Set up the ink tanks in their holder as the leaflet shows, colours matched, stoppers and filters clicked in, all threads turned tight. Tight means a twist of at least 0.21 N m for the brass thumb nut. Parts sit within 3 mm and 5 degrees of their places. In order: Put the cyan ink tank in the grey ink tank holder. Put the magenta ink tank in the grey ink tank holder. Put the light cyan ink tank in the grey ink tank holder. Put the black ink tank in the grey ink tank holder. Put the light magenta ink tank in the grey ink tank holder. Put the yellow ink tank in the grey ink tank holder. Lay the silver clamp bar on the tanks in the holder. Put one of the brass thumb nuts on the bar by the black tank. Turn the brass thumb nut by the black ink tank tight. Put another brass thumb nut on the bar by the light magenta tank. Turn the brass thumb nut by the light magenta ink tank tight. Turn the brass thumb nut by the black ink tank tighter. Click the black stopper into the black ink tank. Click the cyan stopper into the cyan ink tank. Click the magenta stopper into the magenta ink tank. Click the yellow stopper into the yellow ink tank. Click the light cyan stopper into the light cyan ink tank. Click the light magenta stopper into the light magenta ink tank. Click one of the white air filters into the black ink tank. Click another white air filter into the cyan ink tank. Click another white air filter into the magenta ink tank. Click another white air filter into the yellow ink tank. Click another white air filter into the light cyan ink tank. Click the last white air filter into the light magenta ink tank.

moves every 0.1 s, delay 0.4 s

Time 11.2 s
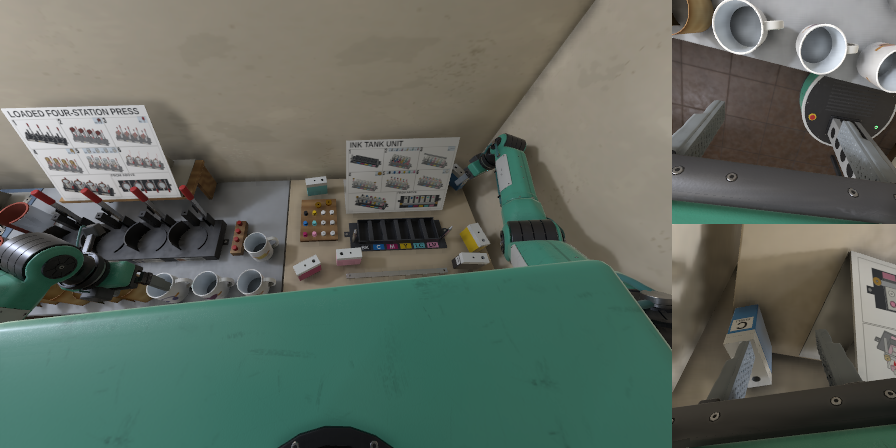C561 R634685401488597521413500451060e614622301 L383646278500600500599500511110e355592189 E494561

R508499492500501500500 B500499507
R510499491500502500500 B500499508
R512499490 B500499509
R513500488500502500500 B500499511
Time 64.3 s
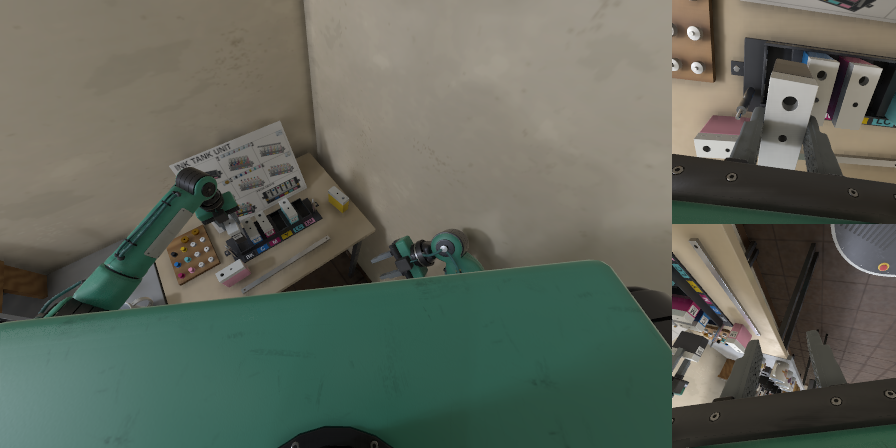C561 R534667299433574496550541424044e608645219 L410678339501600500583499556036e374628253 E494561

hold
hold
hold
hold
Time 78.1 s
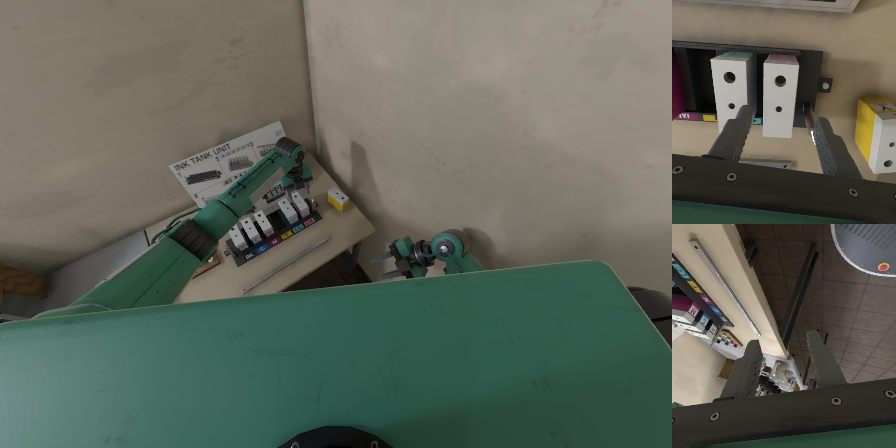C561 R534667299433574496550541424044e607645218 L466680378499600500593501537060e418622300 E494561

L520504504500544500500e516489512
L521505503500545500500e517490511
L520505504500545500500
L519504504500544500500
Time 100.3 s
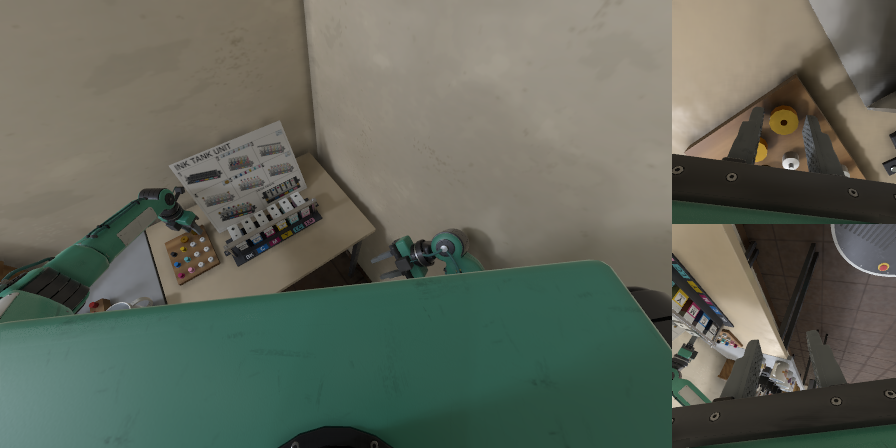C561 R534667299433574496550541424044e608645218 L359707348501600500599499483039e366613265 E494561

hold
hold
L501497499500499500500
L502491498500497500500
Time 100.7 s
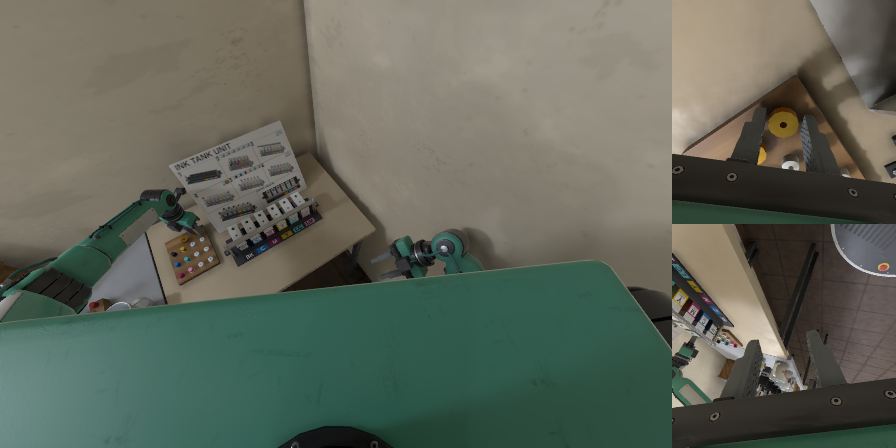C561 R534667299433574496550541424044e608645218 L359707349501600500599499483026e366613265 E494561

L505485497500494500500
L514481492500483500500
L523480487500471500500
L530480483500464500500
L533479482500459500500
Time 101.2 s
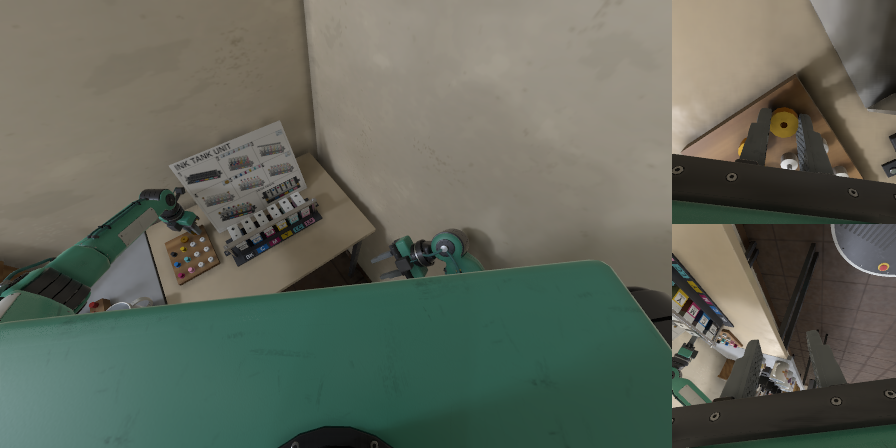C561 R534667299433574496550541424044e608645218 L360704348501600500599499486025e365612263 E494561

L534478482500458500500
L534477481499457500500e495499486
L534478481499457500500e497500489
L533478482500458500500e499503489
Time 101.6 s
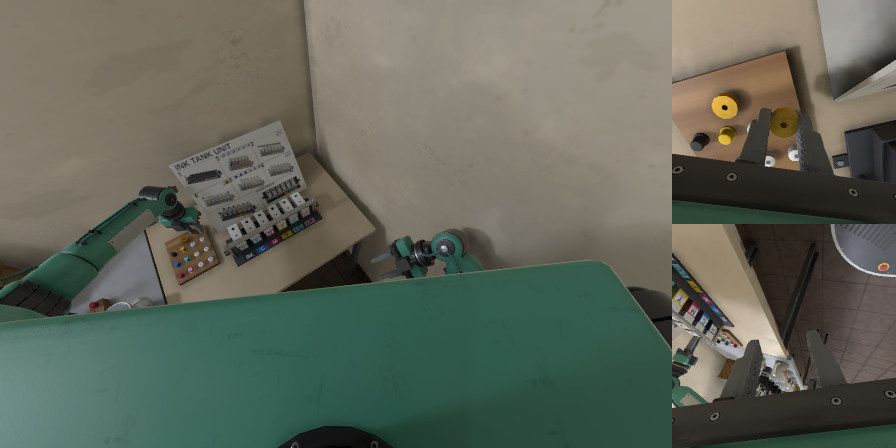C561 R534667299433574496550541424044e608645218 L370696343501600501595499531025e361611255 E494561

L535478482500457500500e501505490
L534478482500457500500e502507491
L534479482500458499500e504509493
L531481483500462499500
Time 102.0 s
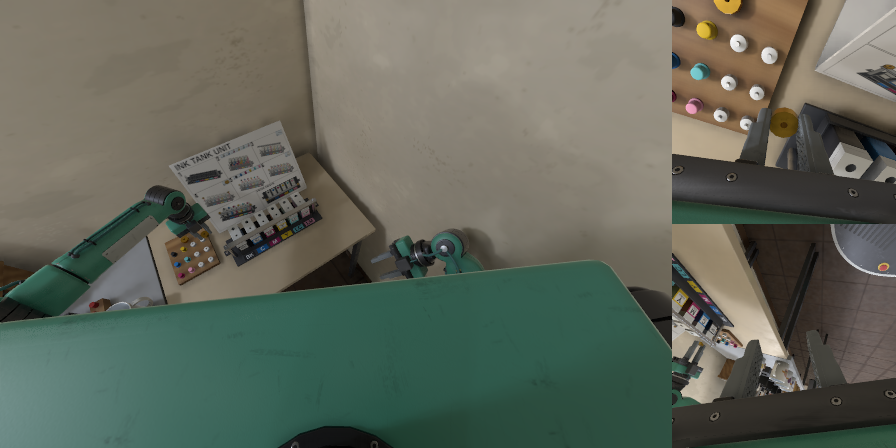C561 R534667299433574496550541424044e608645219 L385687335500600500557500582025e359611248 E494561

L522485488499471500500
L514490492499481500500
L507495496500491500500
L503498498
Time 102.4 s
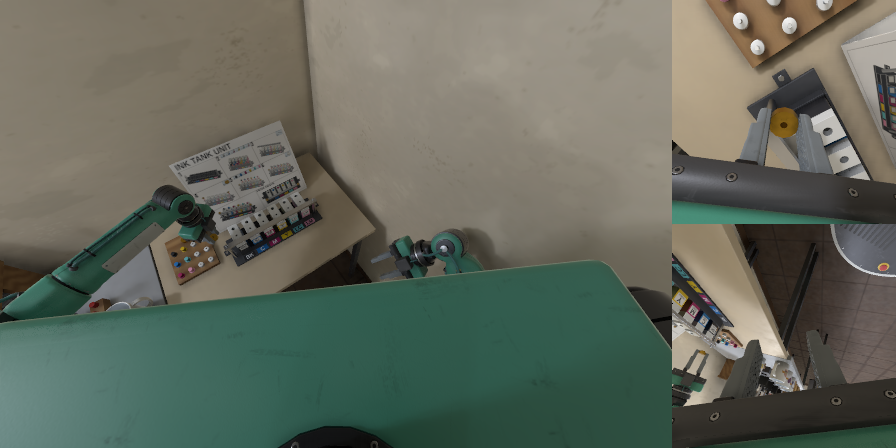C561 R534667299433574496550541424044e608645219 L400678328501600501498499600025e360615244 E494561

hold
hold
L501500499
L501503499
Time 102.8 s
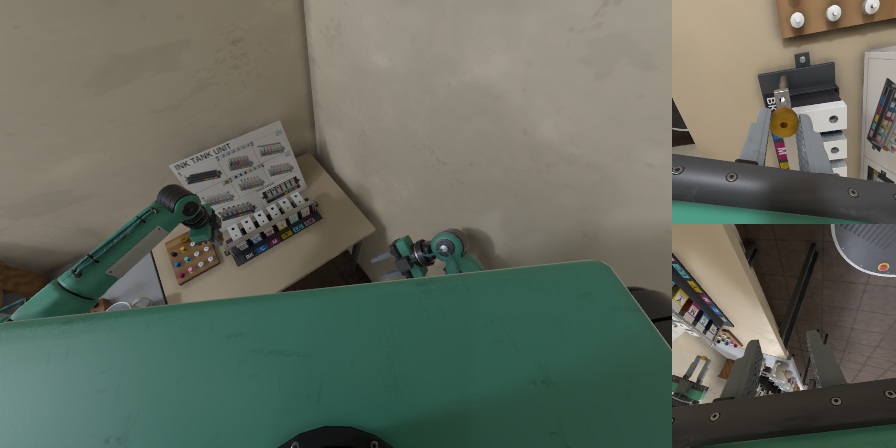C561 R534667299433574496550541424044e608645219 L405674325501600500473500596025e361616244 E494561

L500505499
L500504499
L500504499
L501504499
L501505499500500501500
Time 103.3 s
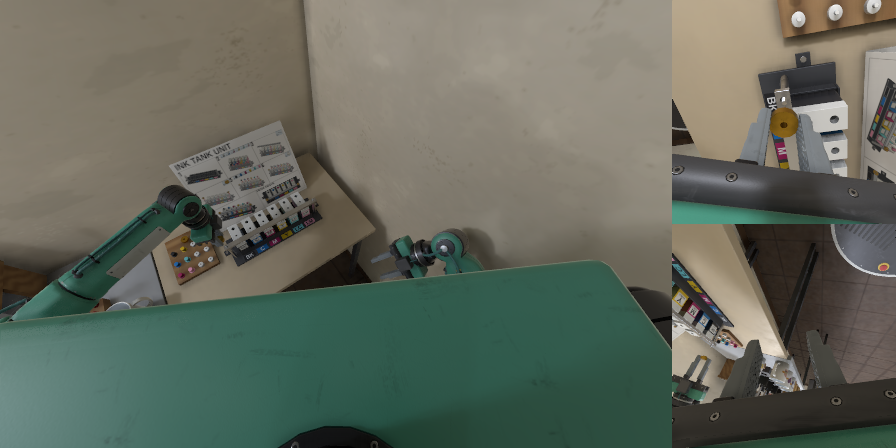C561 R534667299433574496550541424044e608645219 L405675325501600500474500596025e361617244 E494561

L500505499
L500504500
L501504500
L501504499
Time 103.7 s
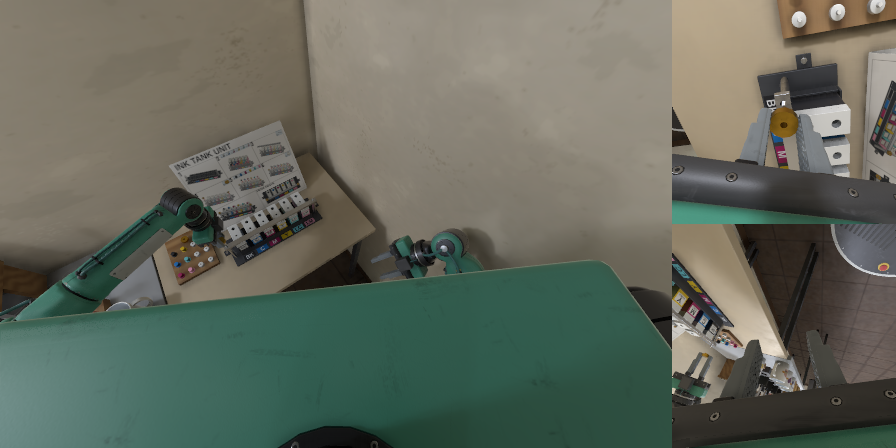C561 R534667299433574496550541424044e608645219 L405678325501600500474500596025e362618244 E494561

L501504499
L501504499
L501505499
L500505499
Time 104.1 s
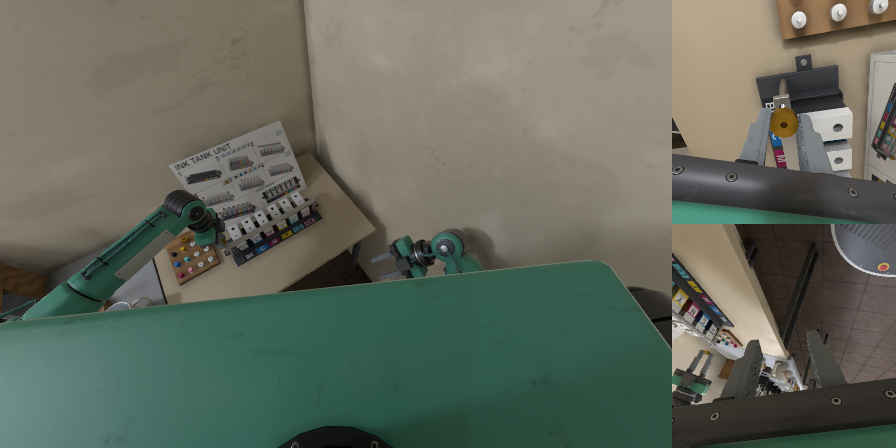C561 R534667299433574496550541424044e608645219 L405680325500600500474500596025e363619243 E494561

L500504499
L501504499
L501505499
L501505499
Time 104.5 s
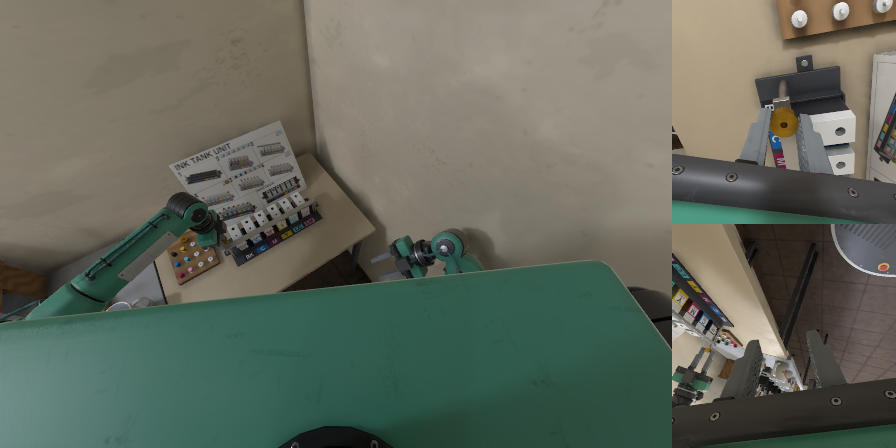C561 R534667299433574496550541424044e608645219 L405683325500600500474500596025e363619243 E494561

L501503499
hold
hold
L501500499500519500500
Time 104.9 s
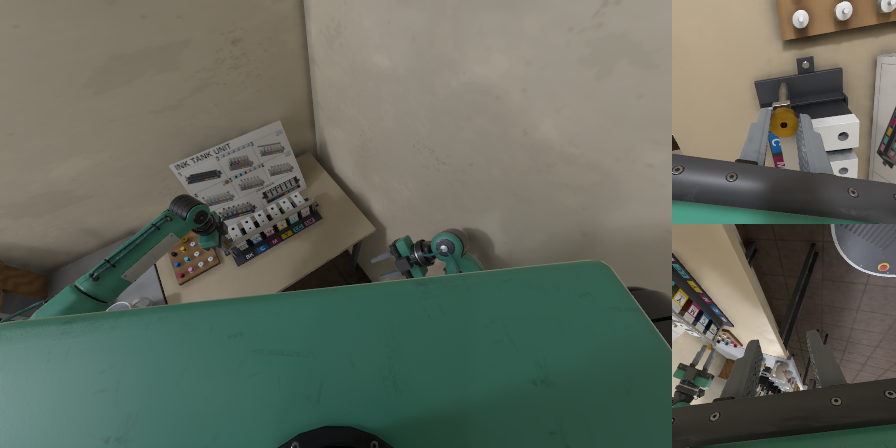C561 R534667299433574496550541424044e608645219 L405685325500600500474500596025e364620243 E494561

L501499499500538499500
L501499499500549499500
L501499500500555500500e491484509
L501499500500558500500
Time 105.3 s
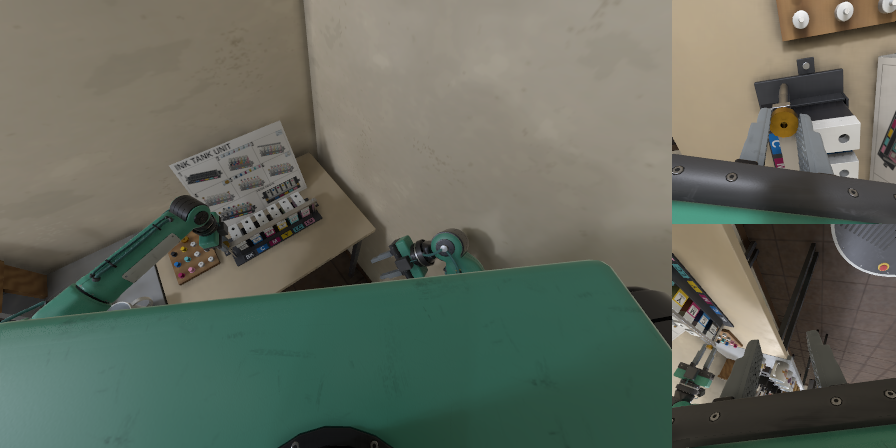C561 R534667300433574496550541424044e608645219 L405685325500600500485500599025e363619244 E494561

L501499500500558499500
L501499500500559499500
L501499500500558500500
L501499500501557500500
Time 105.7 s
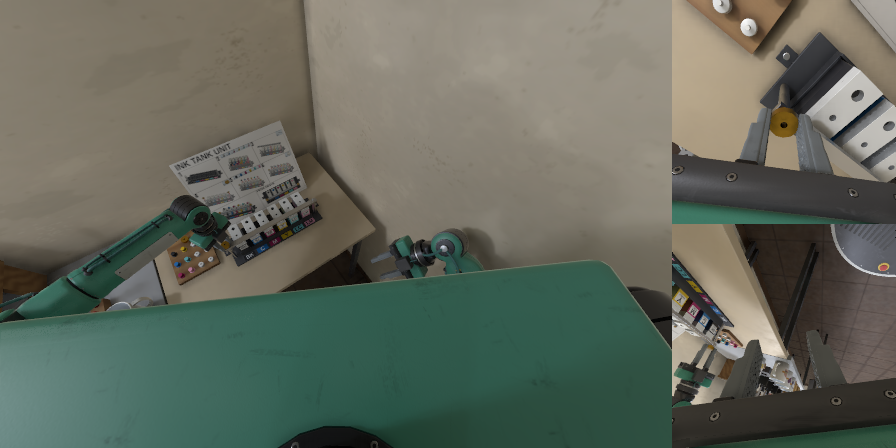C561 R534667300433574496550541424044e608645219 L405685325500600500560500580025e360613247 E494561

L501499500501557499500
L501499500500557500500
L502499500500558500500
L502499500500559500500
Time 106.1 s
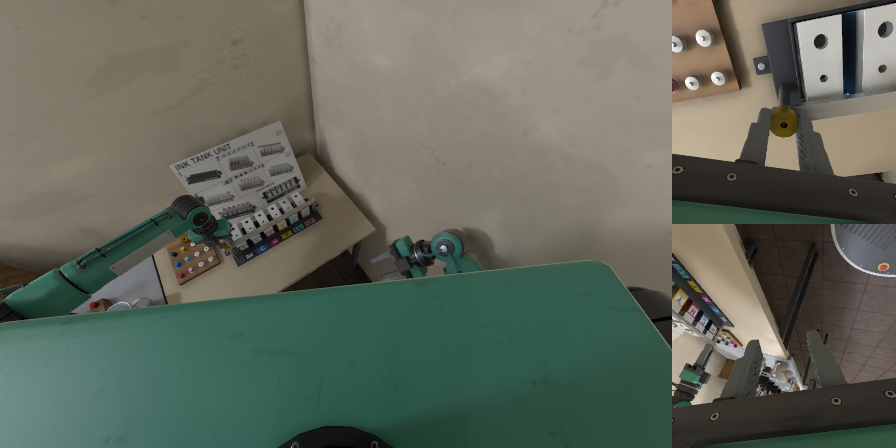C561 R534667300433574496550541424044e608645219 L405685325500600500600500503025e357608250 E494561

L501499500500559500500e496488508
L501499500500558499500
L501499500500558500500
L501499500500557500500
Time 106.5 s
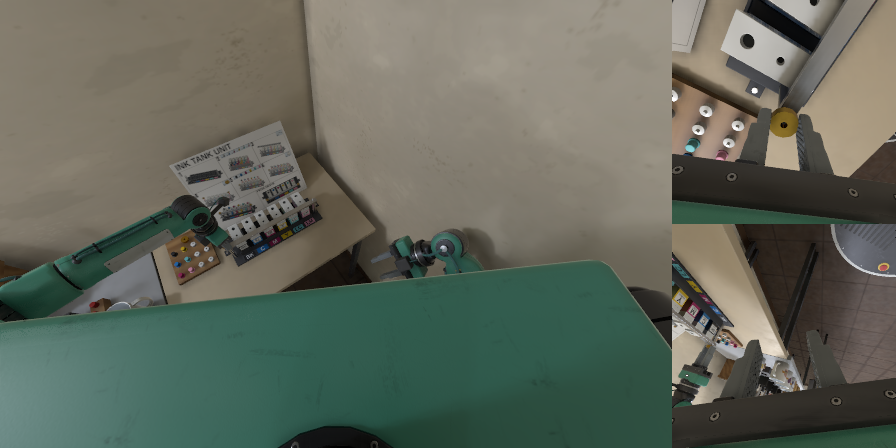C561 R534667300433574496550541424044e608645219 L405686325500600500566500425025e356604252 E494561

L501499500500558500500
L501499500500559500500
L501499500500557500500
L501499500500557500500
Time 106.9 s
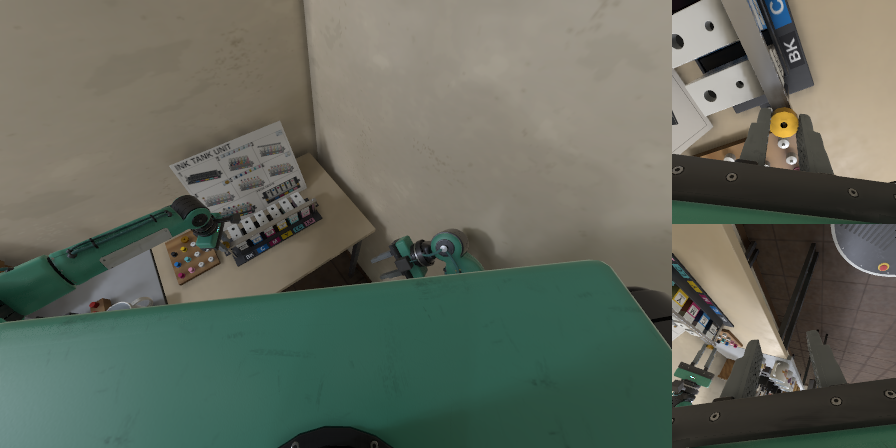C561 R534667300433574496550541424044e608645219 L405686325500600500485500401025e354600255 E494561

L501499500500558500500
L501499500500559500500
L500499500500557500500
L500499500500547500500
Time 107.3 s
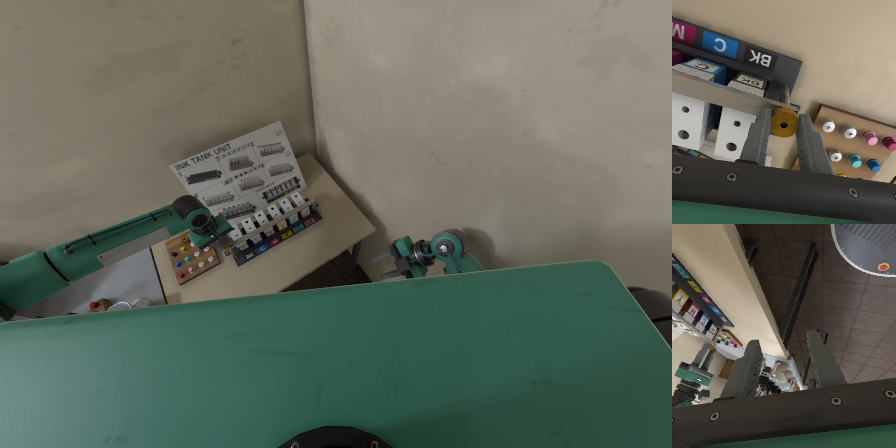C561 R534667300433574496550541424044e608645219 L405686325500600500414500449025e353597257 E494561

L500499500500533500500
L500499500500518500500
hold
hold
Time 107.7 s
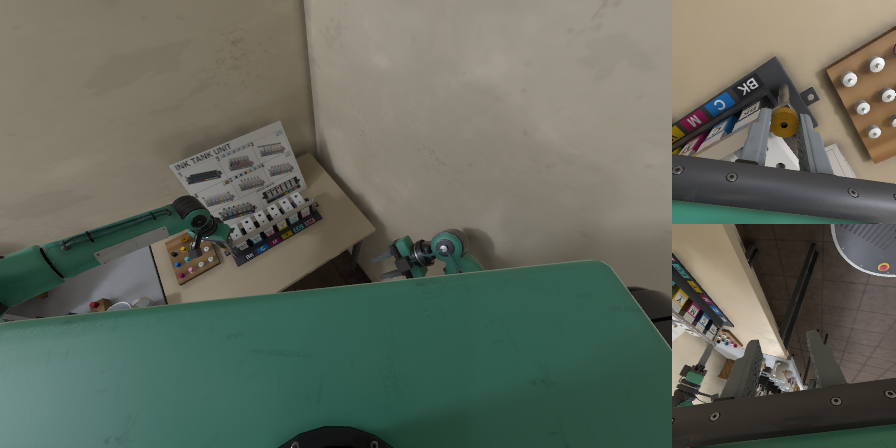C561 R534667300433574496550541424044e608645219 L405686325501600500404500527025e353594259 E494561

L501499500500499500515
L501498500500495500500
L501498499500480500500e500500501
L501499498500464500500
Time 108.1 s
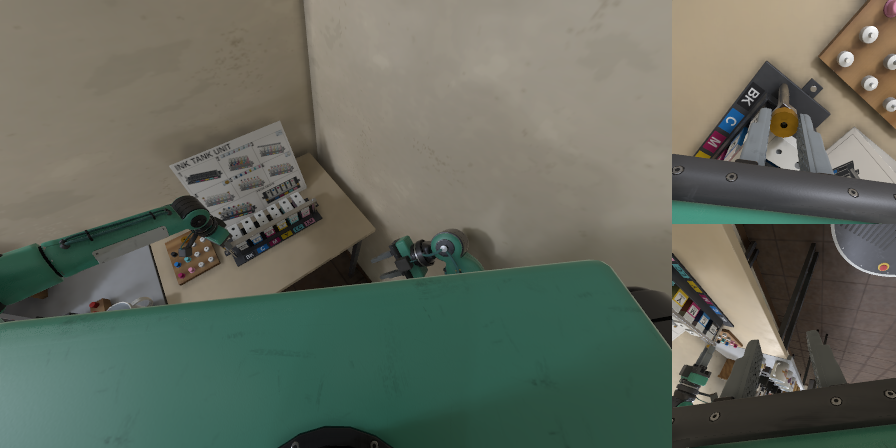C561 R534667299433574496550541424044e608645219 L405686325501600500410501543025e353593259 E494561

L501499498500452500500
L501499499500445500500
L501499500500443500500
L501500499500442500500
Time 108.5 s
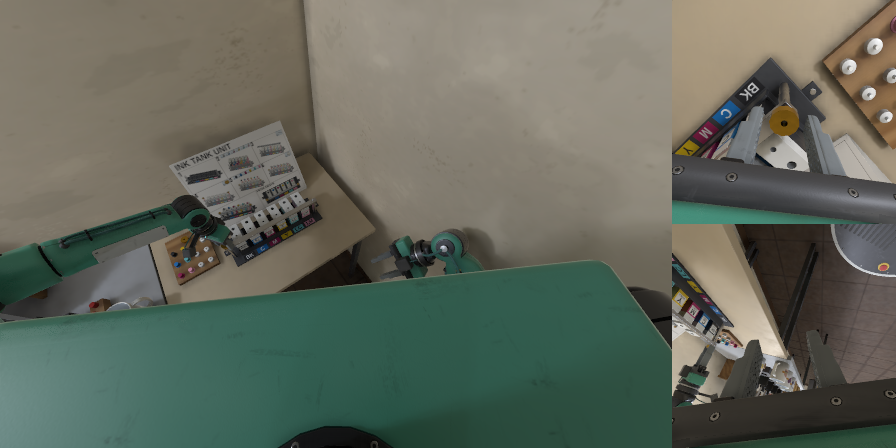C561 R534667299433574496550541424044e608645218 L405685325501600500401501515040e353593258 E494561

L501500499500442500500
L500499499500442500500e502506498
L500499499500443501500
L500499499500443501500
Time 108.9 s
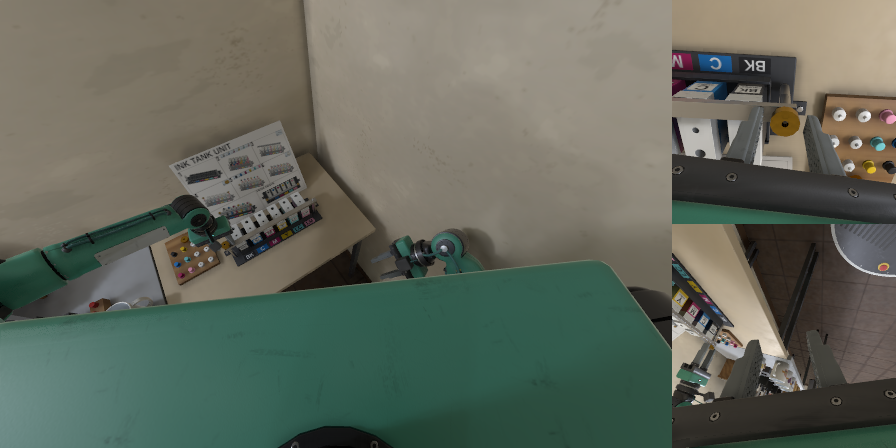C561 R534667299433574496550541424044e608645219 L405685325501600500424501435040e353597256 E494561

L501499499500442500500
L501499499500442500500
L501499499500442500500
L501499499500442500500
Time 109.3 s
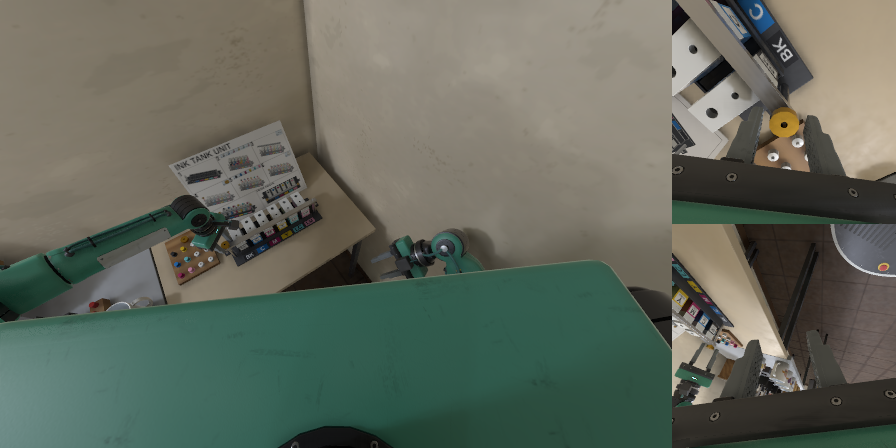C561 R534667299433574496550541424044e608645219 L405685325500600500492500400040e354599255 E494561

L501499499500442500500e503507496
L500499500500442500500
L500499500500443500500
L501500499500442500500
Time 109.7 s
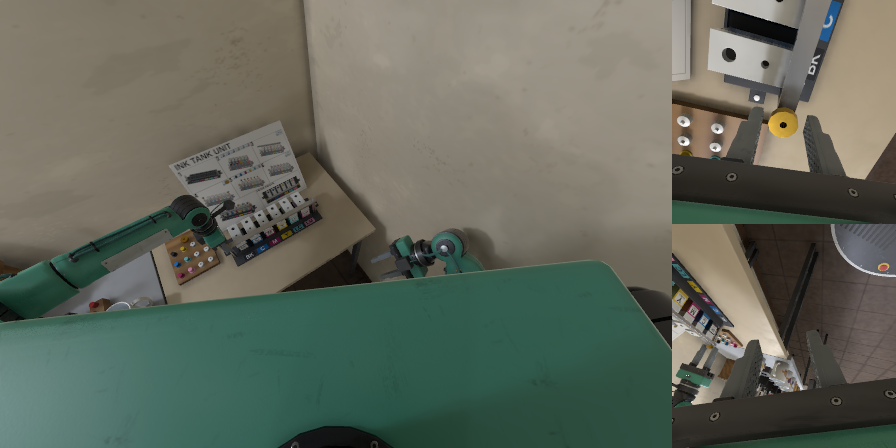C561 R534667299433574496550541424044e608645219 L405685325501600500579499438040e356604252 E494561

L501499499500442500500
L501499499500442500500
L500499499500442501500e506511495
L500499499500442501500
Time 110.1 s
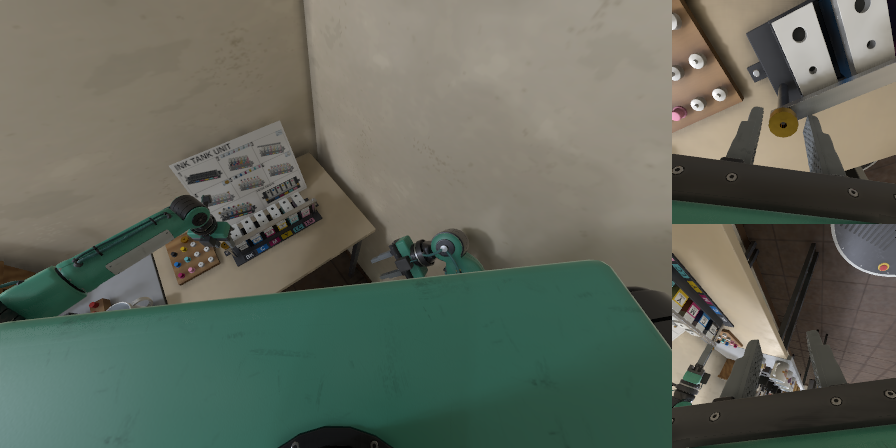C561 R534667299433574496550541424044e608645219 L405685325501600500598499521040e357609249 E494561

L501499499500443500500
L501500498500444500500
L501500499500451500500
L500499499500462500460e506509497
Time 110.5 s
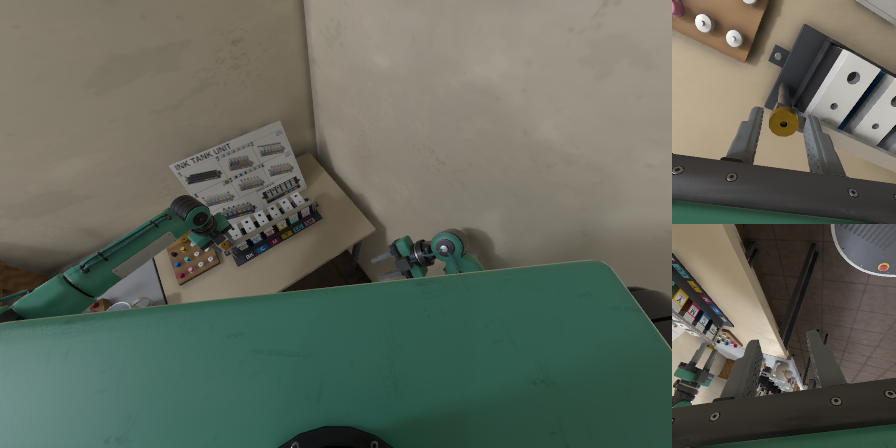C561 R534667299433574496550541424044e608645219 L405685325500600500545500589040e360614246 E494561

L500499499500477500500
L501499499500494501500
L501499499500516501500
L501499499500536500500
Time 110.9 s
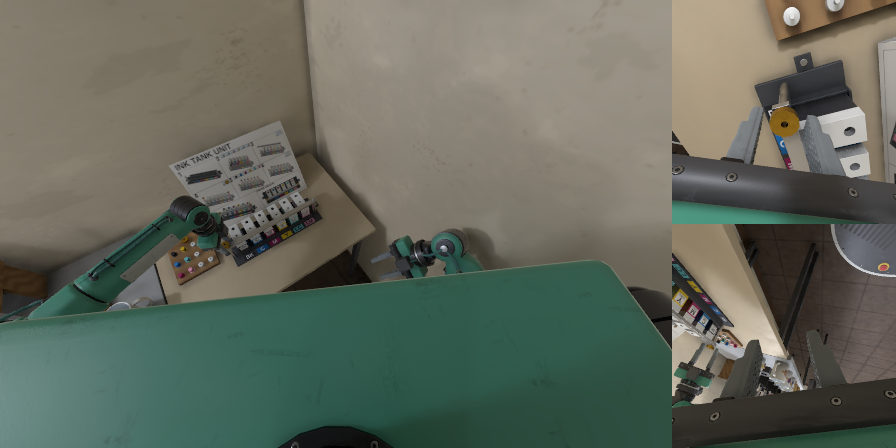C561 R534667299433574496550541424044e608645219 L405685325501600500473500596028e364620243 E494561

L501499499500549500500
L501499499500556500500
L501499499500558499500
L501499499500558499500
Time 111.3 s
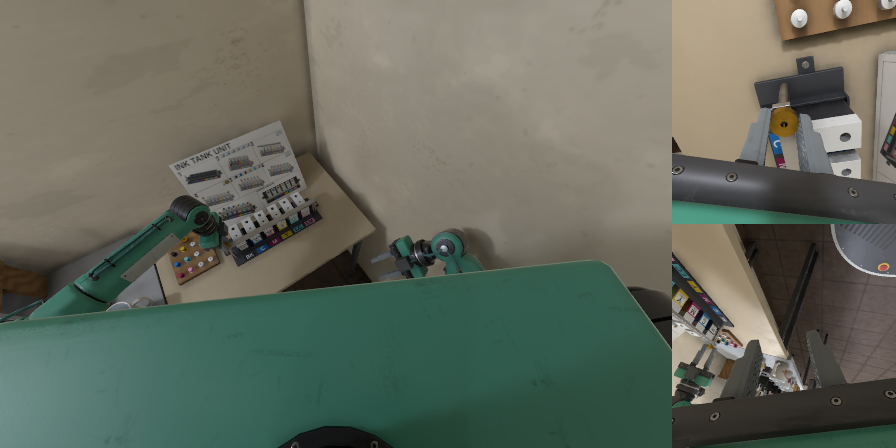C561 R534667299433574496550541424044e608645219 L405685325500600500492500600025e363618244 E494561

L501499499500558500500
L501499499500557500500e494486509
L501499500500558500500
L501499500500559500500
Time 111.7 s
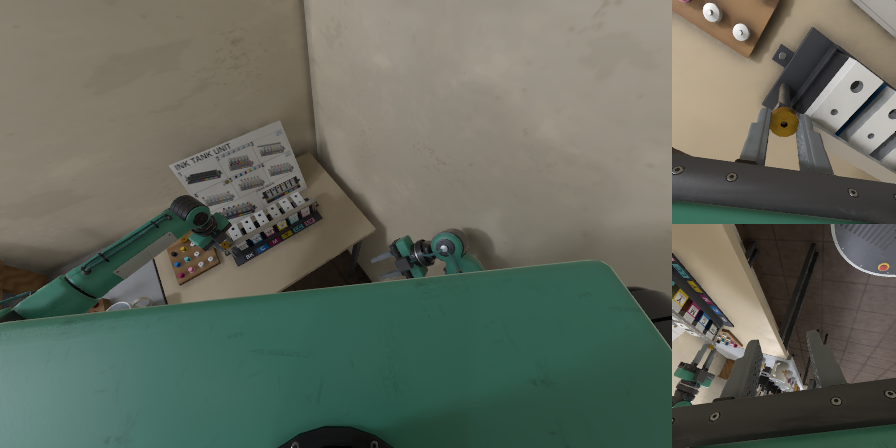C561 R534667299433574496550541424044e608645219 L405685325501600500571500570025e359612247 E494561

L501499500500558499500
L501499500500558499500
L501499499500558500500
L501499499500557500500
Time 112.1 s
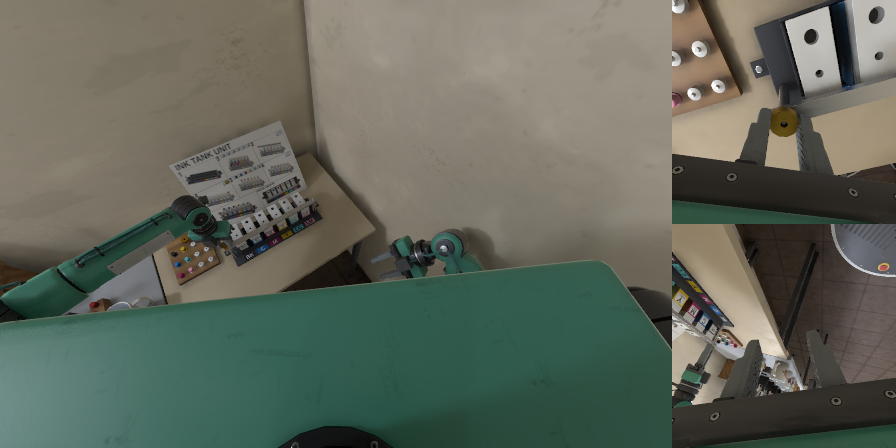C561 R534667300433574496550541424044e608645219 L405686325500600500599500490025e357607251 E494561

L502499499500558499500
L502499499500559499500
L502499499500559500500
L502499499500558500500e497489508
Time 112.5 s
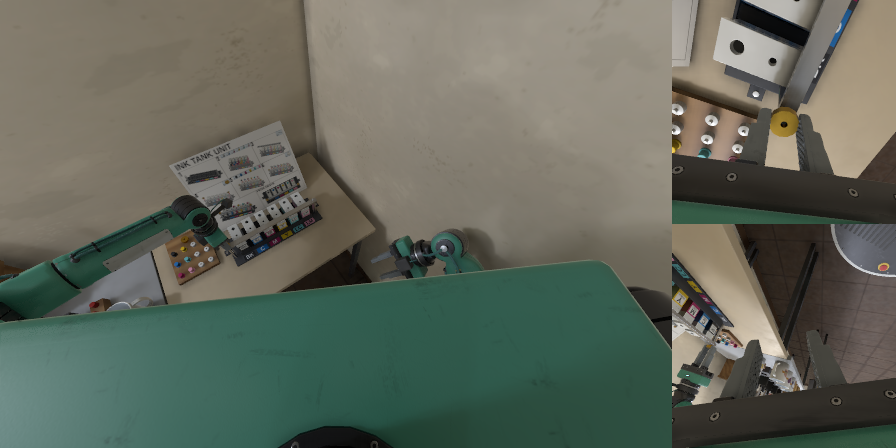C561 R534667299433574496550541424044e608645219 L405686325500600500556500417025e355603253 E494561

L502499499500558499500
L502499499500558500500
L502499499500558500500
L501499499500558500500
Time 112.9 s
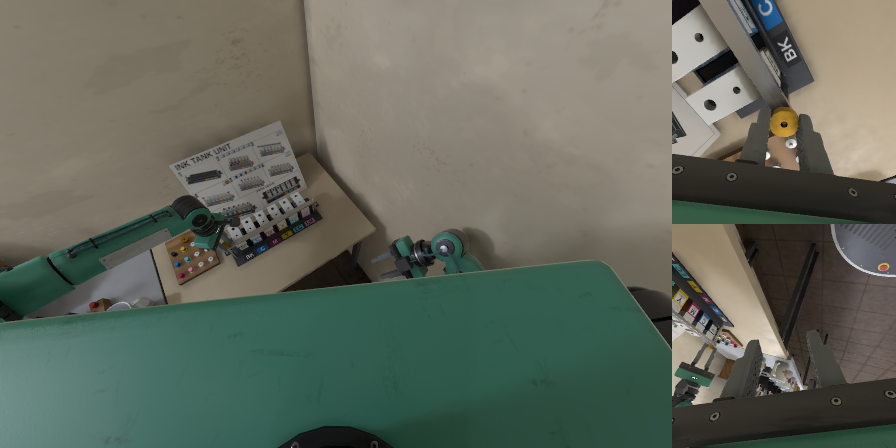C561 R534667299433574496550541424044e608645219 L405686325500600500471500404025e354599255 E494561

L501499499500558500500
L501499499499557500500
L501499499500551500500
L501499499500542500500
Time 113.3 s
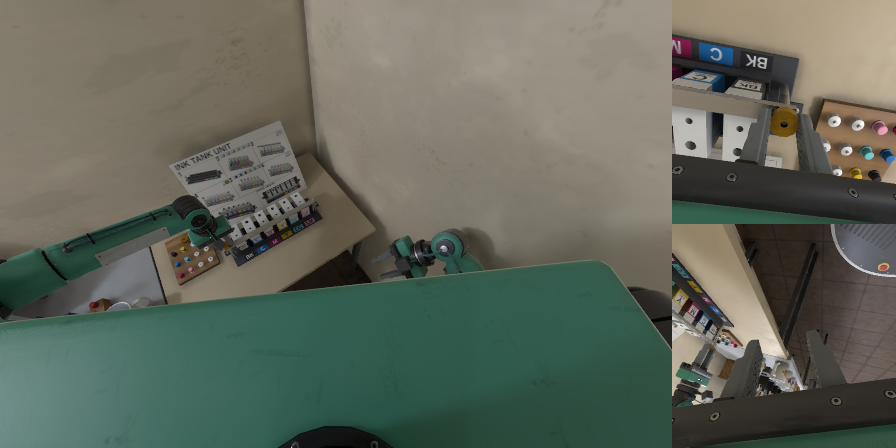C561 R534667299433574496550541424044e608645219 L405686325500600500413500451025e353596257 E494561

L501499499500524500500
L501499499500508500500
hold
hold
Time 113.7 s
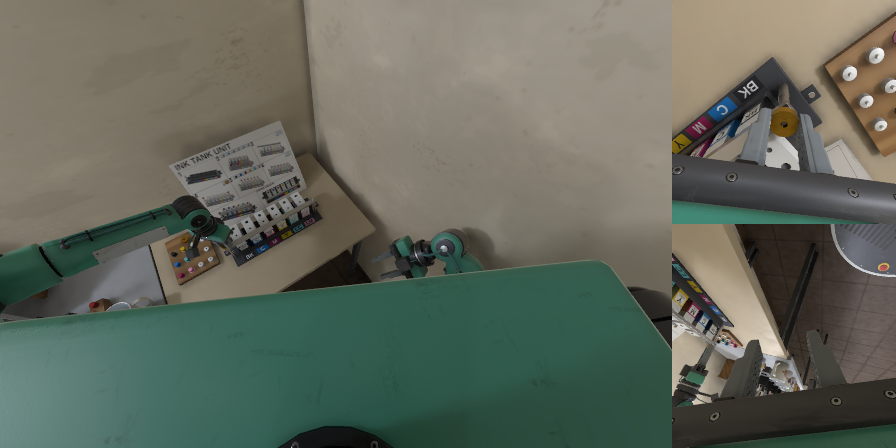C561 R534667299433574496550541424044e608645218 L405686325500600500407500536025e353593259 E494561

L501499499500499500515
L501499499500496500500
L501499499500481500500
L500499499500464500500
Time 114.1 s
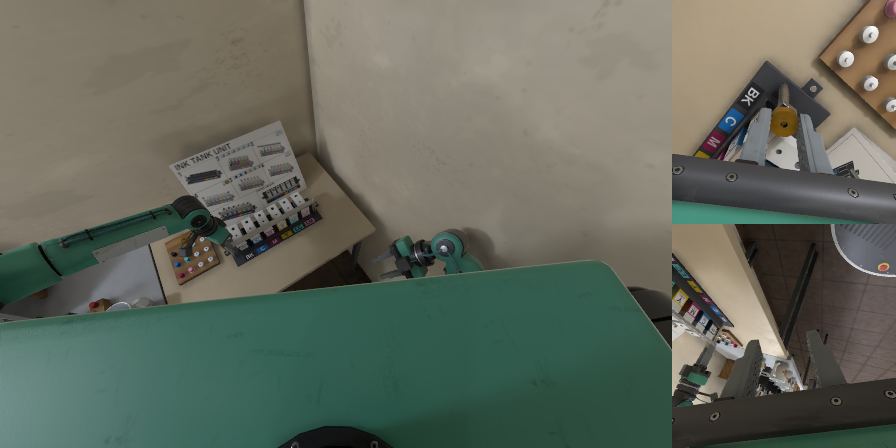C561 R534667299433574496550541424044e608645218 L405686325501600500409500542025e353593259 E494561

L500499499500452500500
L501499499500445500500e501505498
L501500499500443500500
L501499500500442500500
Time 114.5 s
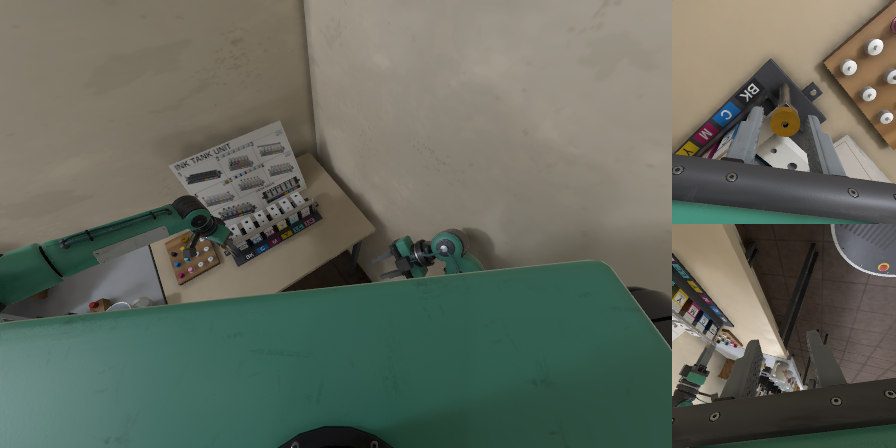C561 R534667299433574496550541424044e608645218 L405686325501600500401501514040e353594258 E494561

L501499499500442500500
L500499499500442501500
L500499499500443501500
L501499499500442500500
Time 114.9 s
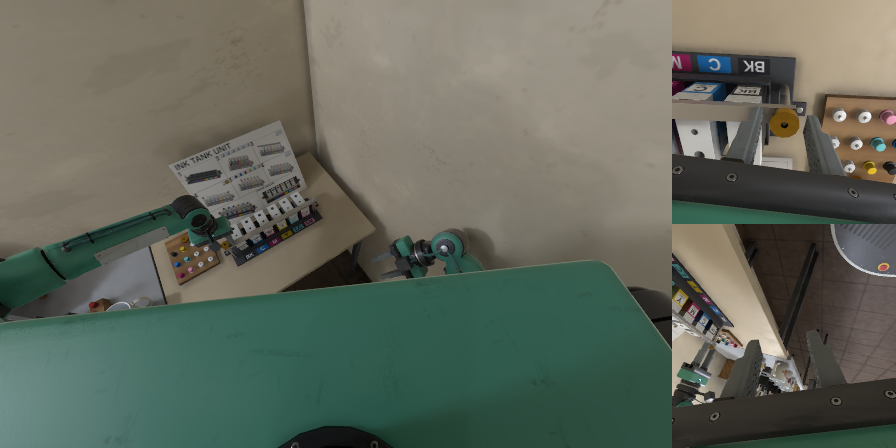C561 R534667299433574496550541424044e608645219 L405685325501600500424501434040e353596257 E494561

L501499499500441500500e502506496
L500499499500442500500
L500499499500442500500
L501500499500442500500
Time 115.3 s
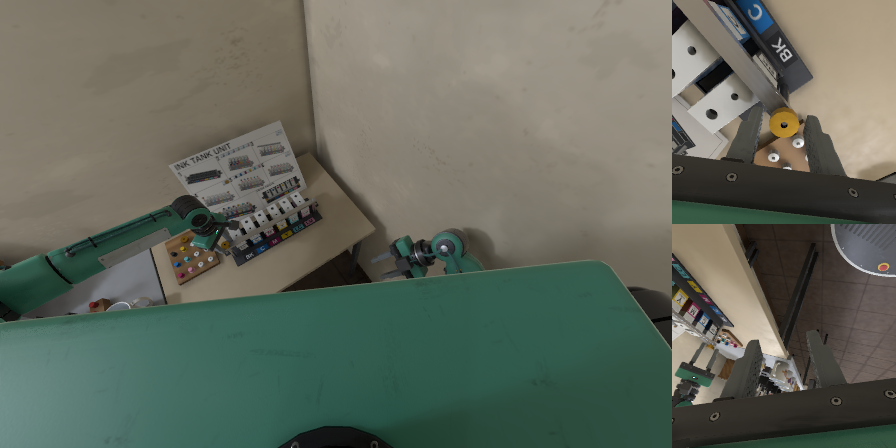C561 R534667299433574496550541424044e608645219 L405685325501600500502500400040e354600254 E494561

L501499499500442500500
L501499499500443500500
L501499499500442501500
L500499499500442501500e505509497
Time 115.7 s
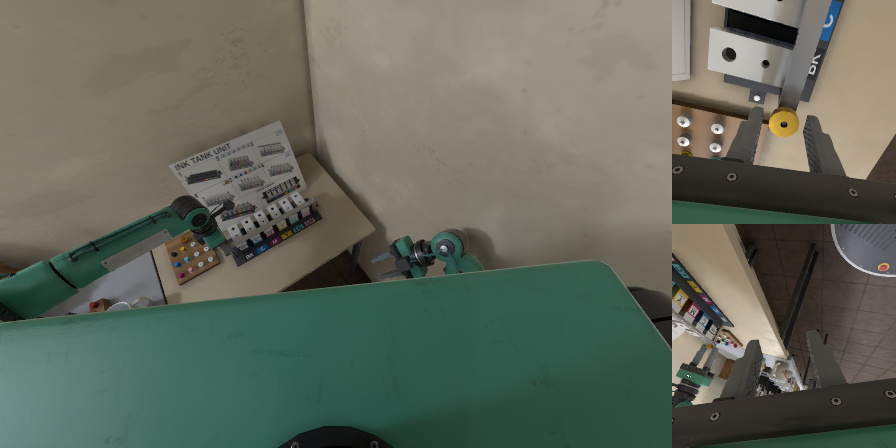C561 R534667299433574496550541424044e608645219 L405686325501600500579499439040e355604252 E494561

L501499500500442500500
L501499500500442500500
L501499499500442500500
L500499499500441500500
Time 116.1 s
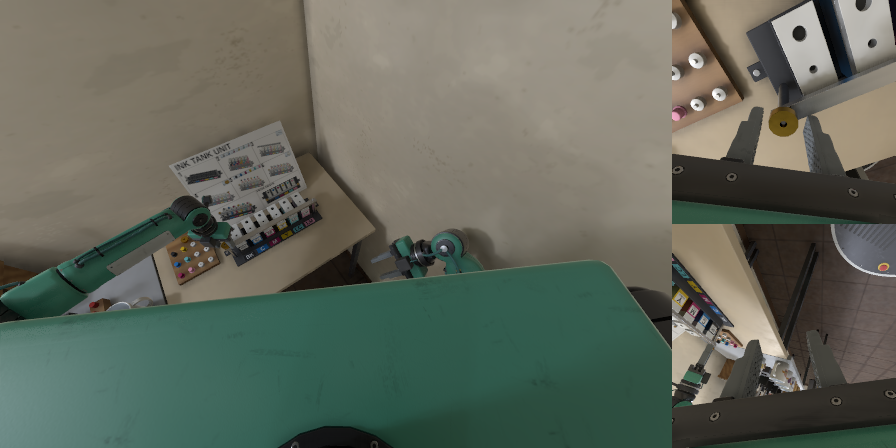C561 R534667299433574496550541424044e608645219 L405686325500600500598500521040e357609249 E494561

L501499499500442500500e507512494
L500499498500444500500
L501499499500451500500
L501500499500461501460
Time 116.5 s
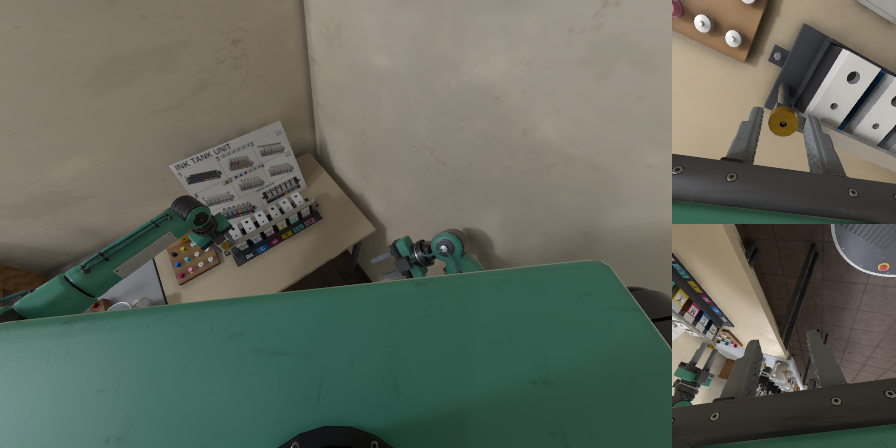C561 R534667299433574496550541424044e608645219 L405686325501600500545500589040e360615246 E494561

L500499499500477501500
L501499499500495500500
L500499499500516500500
L500499499500536500500
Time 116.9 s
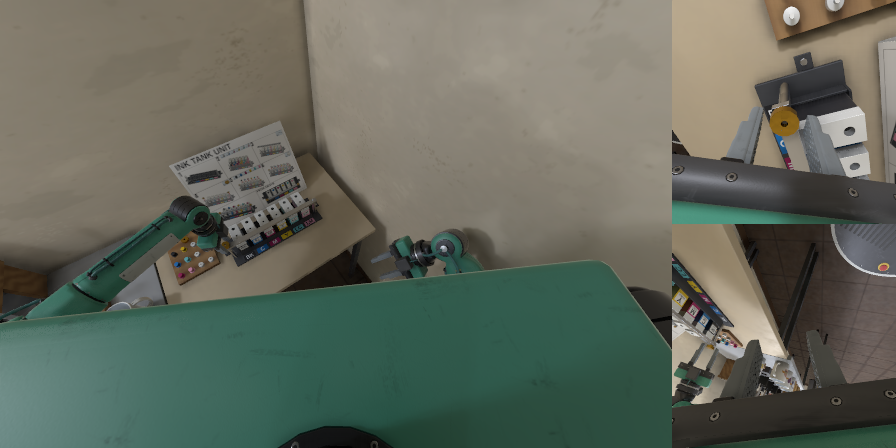C561 R534667299433574496550541424044e608645219 L405686325501600500473500596032e364620243 E494561

L500499499500549500500
L500499499500555500500e490484509
L500499499500558500500
L501499499500557500500
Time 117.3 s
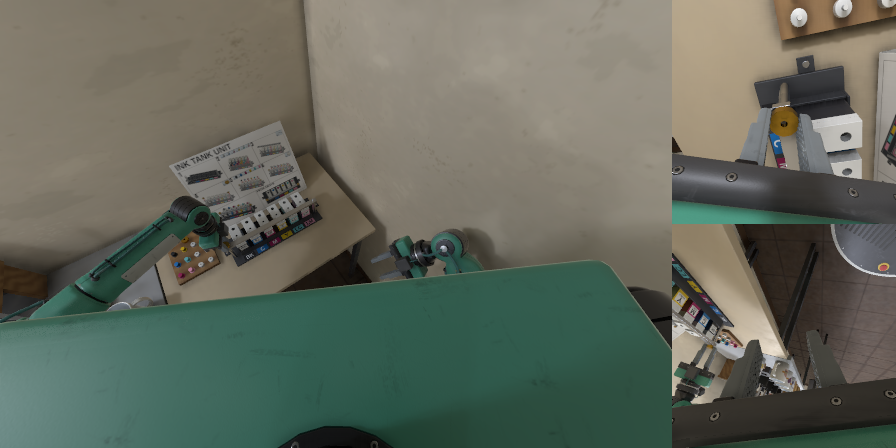C561 R534667299433574496550541424044e608645219 L405686325501600500493500600025e363618244 E494561

L501499500500557500500
L501499500500558499500
L501499500500559499500
L501499500500559500500
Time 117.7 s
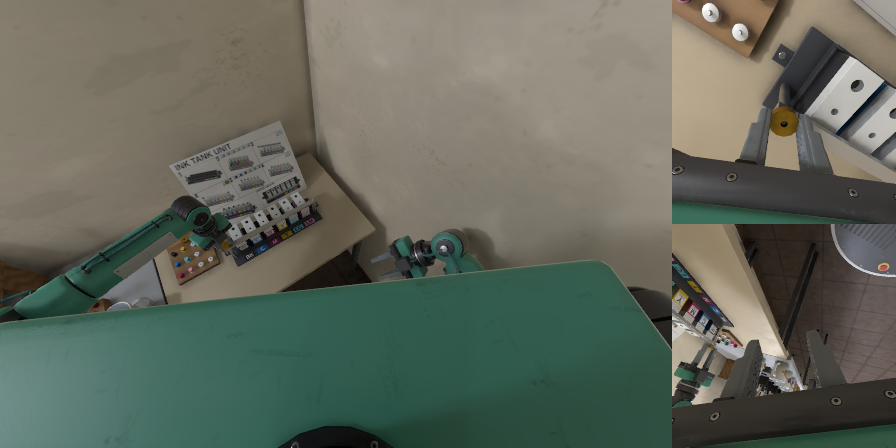C561 R534667299433574496550541424044e608645219 L405686325500600500571500571025e359612248 E494561

L501499500501558499500
L501499500500557499500
L501499500500558500500e496489508
L502499500500558500500
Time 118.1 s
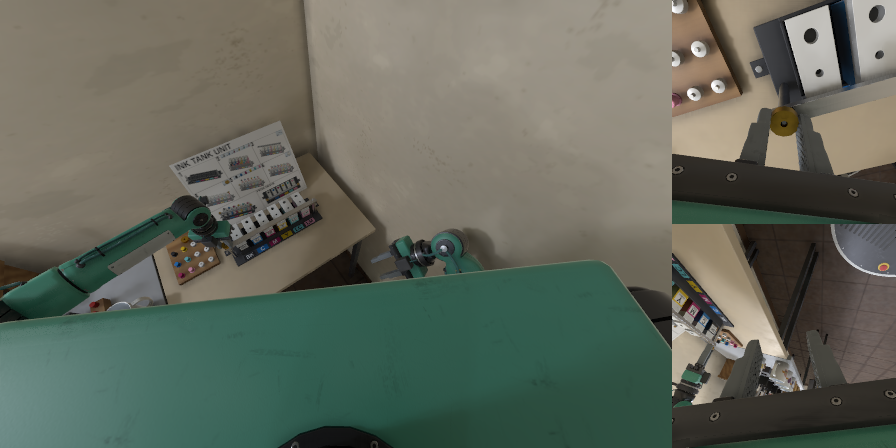C561 R534667300433574496550541424044e608645219 L405686325500600500599500490025e357607250 E494561

L502499500500558500500
L502499500500558499500
L502499499500558499500
L502499499500559500500
